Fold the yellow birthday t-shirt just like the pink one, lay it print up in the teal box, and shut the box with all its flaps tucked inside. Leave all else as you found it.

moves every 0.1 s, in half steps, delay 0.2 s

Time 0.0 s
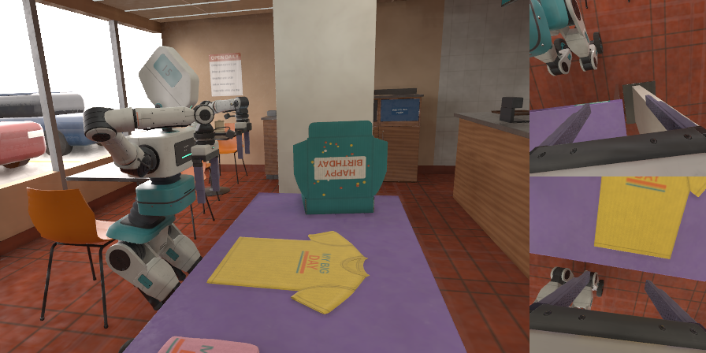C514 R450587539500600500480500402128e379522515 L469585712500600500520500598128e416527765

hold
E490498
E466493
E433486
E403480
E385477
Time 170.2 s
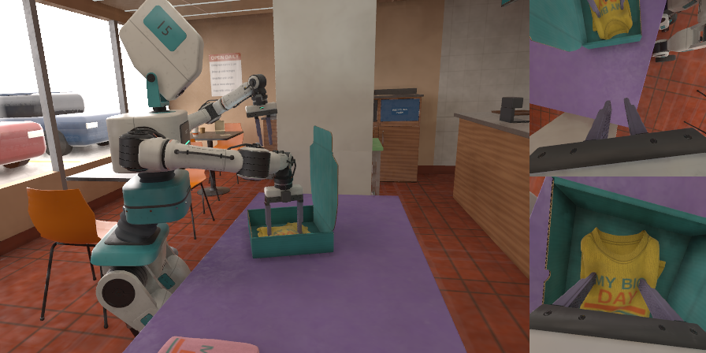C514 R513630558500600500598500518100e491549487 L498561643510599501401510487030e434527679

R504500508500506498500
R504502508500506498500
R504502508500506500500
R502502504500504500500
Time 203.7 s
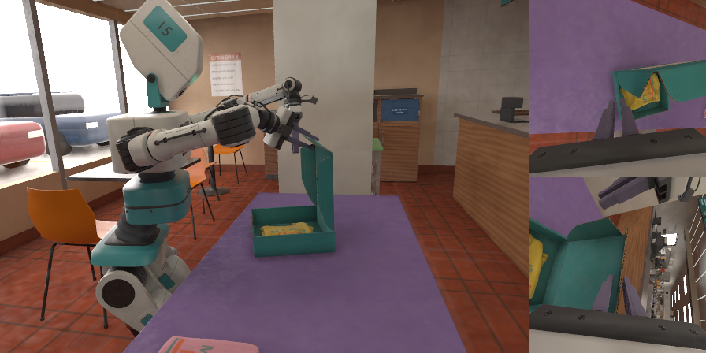C514 R540548559578545543548412503024e482521456 L528565609502597474507474404013e462521657

R464468479500500514500
R466468473500502514497
R467482460498504518500
R473498446500508524500
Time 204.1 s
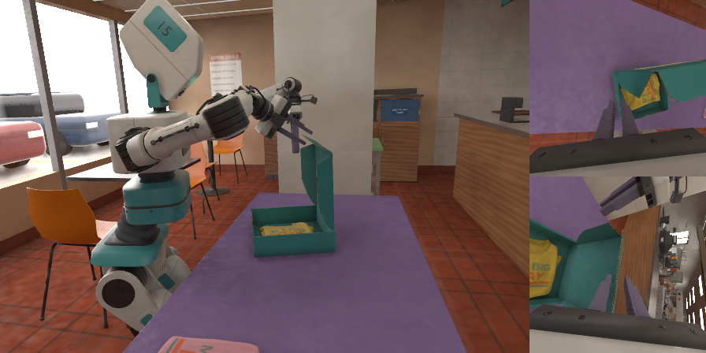C514 R533542555573553543557418503030e478516452 L528565609502597474507474404013e462521657

R479506440500508526500e471494462
R481506438500508526494
R481508438500510526493
R485508438500510526494
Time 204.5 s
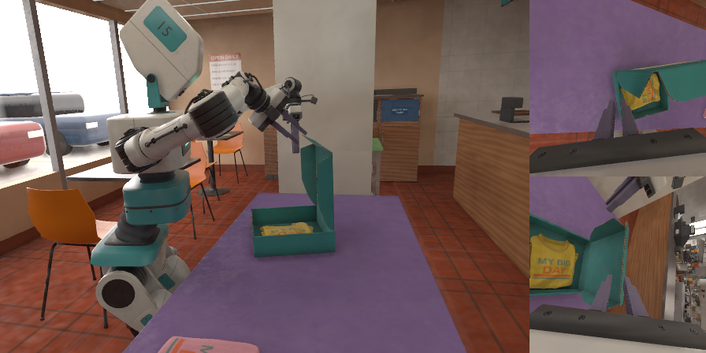C514 R527541543565565539571429500022e473514445 L528565609502597474507474404013e462521657

R493512434496504526500
R499518428494500528497
R509524422492498530500
R519528424492496530497
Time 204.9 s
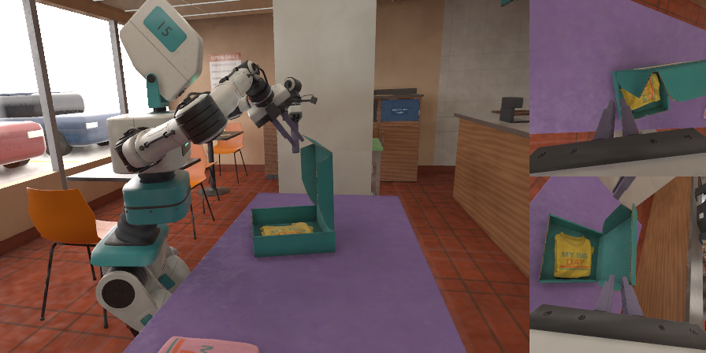C514 R524543528552577536583445497013e467516438 L528565609502597474507474404013e462521657

R525530438492496528500e504506502
R527530456490496528500e514496516
R526530474492498524500e524498526
R524530488494498520497
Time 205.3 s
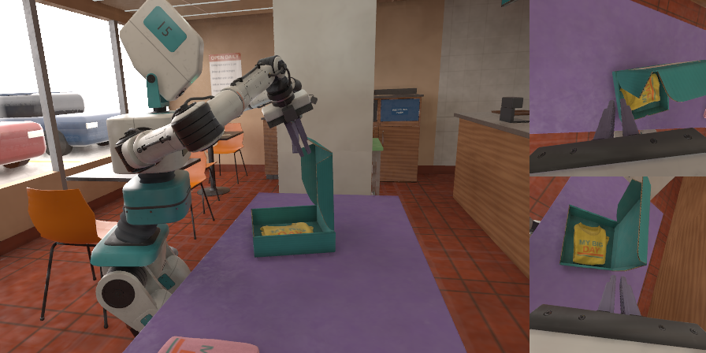C514 R529550513532589533594465502010e466519434 L528565609502597474507474404013e462521657

R524532494494498518500
R524530496494498518500
R522532496496498518500
R522534496496498518497
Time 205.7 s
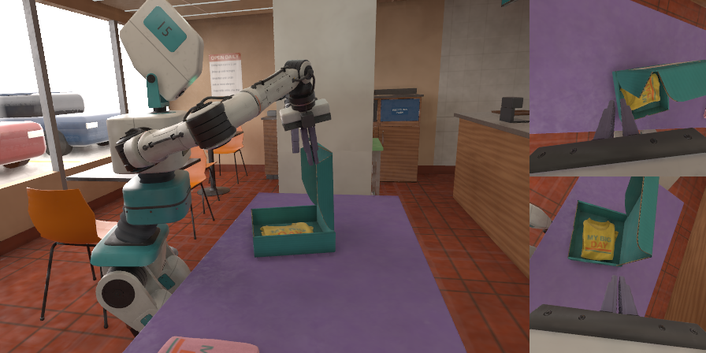C514 R534556510516594529598482506005e472519441 L528565609502597474507474404013e462521657

R520536498494498520500
R518532500496498518500
R510520500498500510500
hold
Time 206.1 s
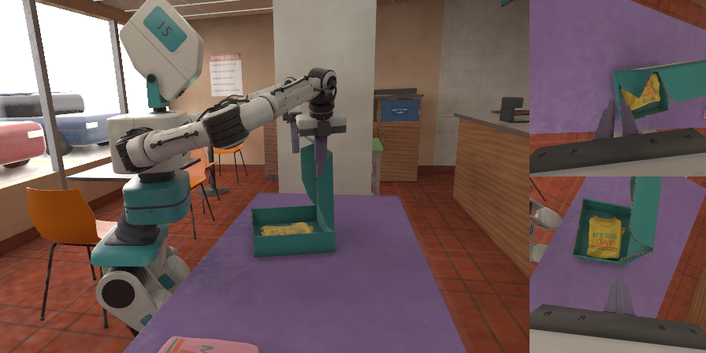C514 R539565510499596526600499508000e480521452 L528565609502597474507474404013e462521657

hold
hold
R504506514502500500500 L512508494496500500500
R504510526506500500500 L520516488494500500500
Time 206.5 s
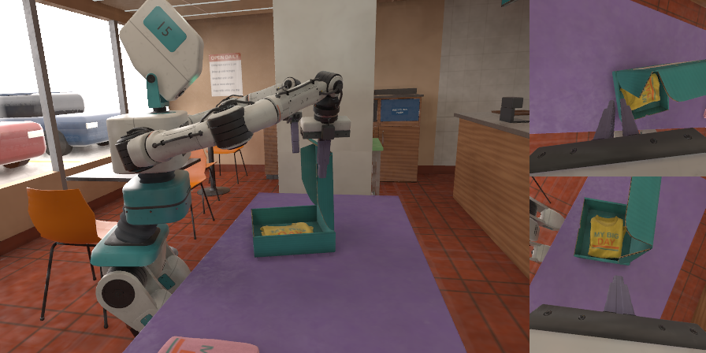C514 R539566509498597526600500508000e480522453 L528565609502597474507474404013e462521657

R504512530508500500500 L522518488494498500500
R502510526508500500500 L520514488492498498500
R502506526508500500500 L516508486492500498500
R502504526506500500500 L510506486494500500500
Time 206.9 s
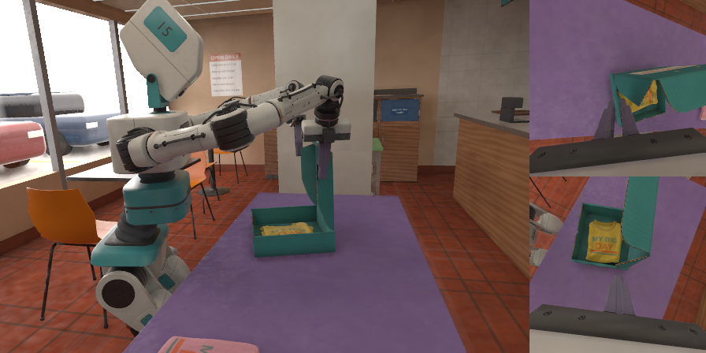C514 R540568515498595531600500508000e482524454 L532568606502595469508469405013e464524655

R500502522504500500500e502496506 L508504486496500500500
R500500520 L506500486
R498500518 L502500484
R498502518 L502500484
